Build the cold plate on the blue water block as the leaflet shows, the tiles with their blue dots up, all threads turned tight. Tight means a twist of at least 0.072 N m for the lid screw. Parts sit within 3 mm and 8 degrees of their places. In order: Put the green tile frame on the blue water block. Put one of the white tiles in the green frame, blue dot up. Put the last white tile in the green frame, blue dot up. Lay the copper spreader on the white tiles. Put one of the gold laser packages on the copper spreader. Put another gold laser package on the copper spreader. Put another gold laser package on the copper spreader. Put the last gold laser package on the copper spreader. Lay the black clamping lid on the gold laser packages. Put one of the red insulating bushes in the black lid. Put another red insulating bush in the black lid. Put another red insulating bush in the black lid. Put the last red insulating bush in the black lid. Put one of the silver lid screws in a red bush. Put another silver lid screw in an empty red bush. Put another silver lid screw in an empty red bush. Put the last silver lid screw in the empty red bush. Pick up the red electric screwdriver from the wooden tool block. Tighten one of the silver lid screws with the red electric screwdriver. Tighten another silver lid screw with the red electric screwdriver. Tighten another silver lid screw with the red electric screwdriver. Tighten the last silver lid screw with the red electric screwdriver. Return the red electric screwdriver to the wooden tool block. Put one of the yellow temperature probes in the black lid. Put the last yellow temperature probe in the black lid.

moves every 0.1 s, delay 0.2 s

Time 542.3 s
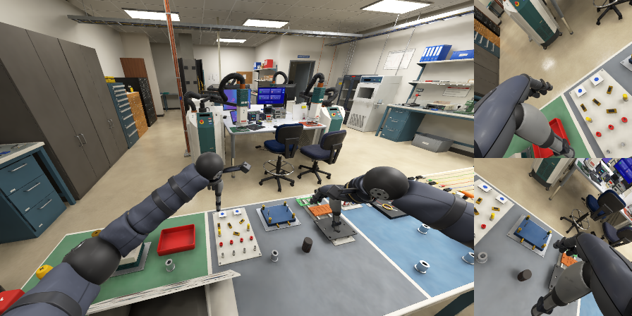C527 R572600346500600500482500598096t515488623i521606624m504606625r487607622l472604602e633569267 L482600366500600500518500402096t515512623i521394624m504394625r487393622l472396602e426585299 E490527

hold
R500498500 L500498500
R500492500e500492500 L500492500e500492500
R500485500e500483500 L500485500e500484500
R500478499e500480500 L500478499e500479500
R499474499e499481502 L499474499e501477501
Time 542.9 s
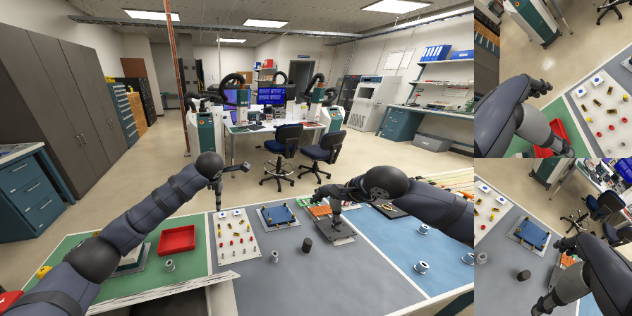C527 R572599346500600500482500598096t515488623i521606624m504606625r487607622l472604602e633569267 L482600366500600500518500402096t515512623i521394624m504394625r487393622l472396602e426584299 E490527

R499475500e499480502 L500474499e501477501
R500478500e500480500 L500479500e500479500
R500480500e500480500 L500480500e500479500
R500479500e500479500 L500479500e500479500
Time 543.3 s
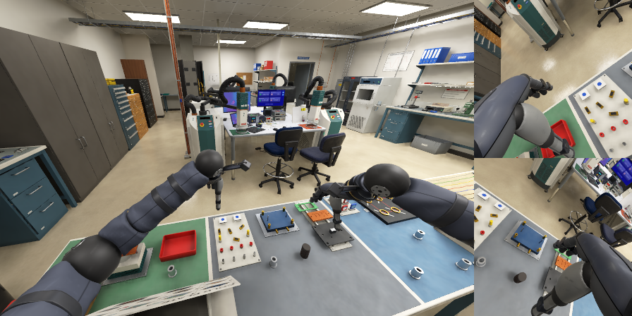C527 R572598346500600500482500598096t515488623i521606624m504606625r487607622l472604602e633569267 L482598366500600500518500402096t515512623i521394624m504394625r487393622l472396602e426584299 E490527

R500478500e500479500 L500478500e500479500
R500479499e500479500 L500479500e500479500
R500480500e500479500 L499480500e500480500
R500483500e500479499 L499482500e499481499
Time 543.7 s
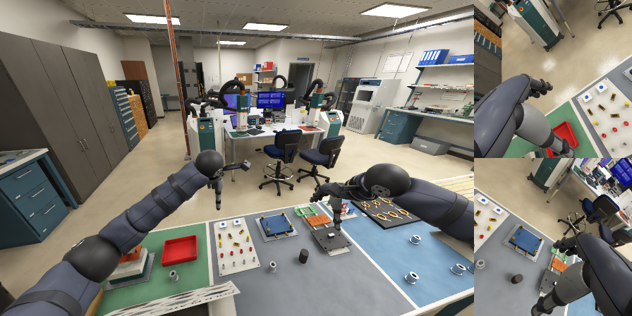C527 R572598346500600500482500598096t515488623i521606624m504606625r487607622l472604602e633569267 L482598366500600500518500402096t515512623i521394624m504394625r487393622l472396602e426584299 E490527

R500488500e501479498 L500487500e499484499
Re500487499
R500498500
hold
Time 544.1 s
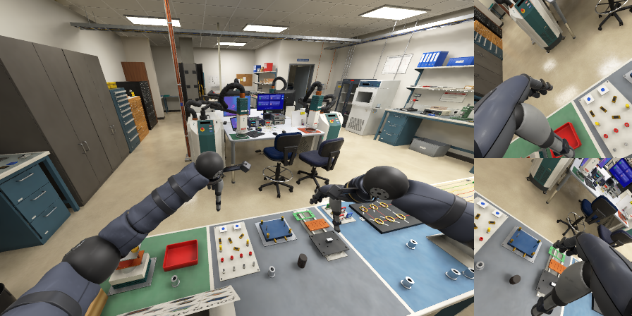C527 R572600346500600500482500598096t515488623i521606624m504606625r487607622l472604602e633569267 L482600366500600500518500402096t515512623i521394624m504394625r487393622l472396602e426585299 E490527

hold
hold
L490499490499502500500e483496497
L480499479498505500500e465489493
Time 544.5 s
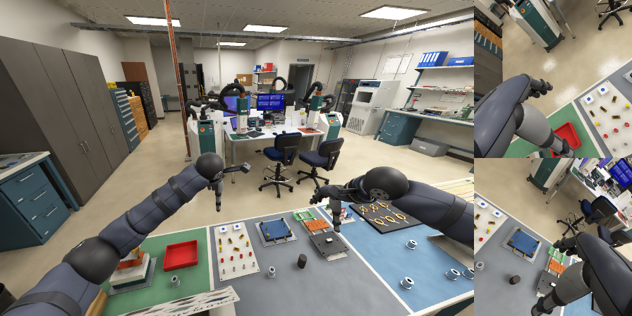C527 R572600346500600500482500598096t515488623i521606624m504606625r487607622l472604602e633569266 L482600366500600500518500402096t515512623i521394624m504394625r487393622l472396602e426585299 E490527

R498499499 L470499471496508500500e456490487
L464500466495510500500e457498482
L461500463494511500500e457504477
L461500462493512500500e458504474
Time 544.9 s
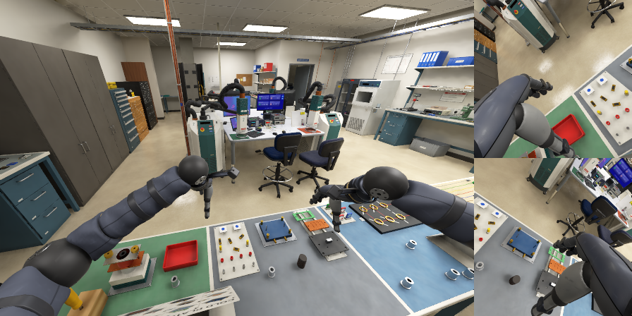C527 R572600346500600500482500598096t515488623i521606624m504606625r487607622l472604602e634569267 L470600355499600495508496400096t515512623i521394624m504394625r487393622l472396602e409582293 E490527

L462500462493513501500
L462500461493513501500
L461499461493513501500
L461500461493512501500
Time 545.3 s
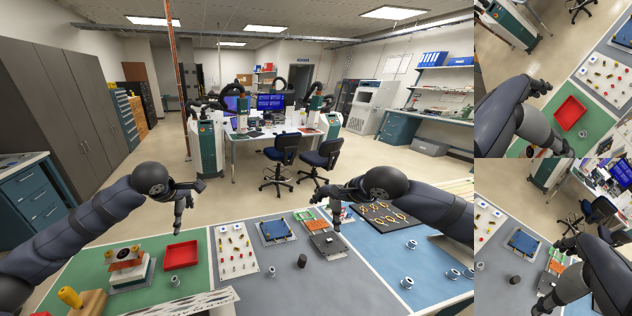C527 R572599346500600500482500598096t515488623i521606624m504606625r487607622l472604602e633569267 L453600338497599487489486401096t515512623i521394624m504394625r487393622l472396602e391583281 E490527

L462500462493511500500
L465500464493511500500
L470499470495509500500
L477499477496506501500
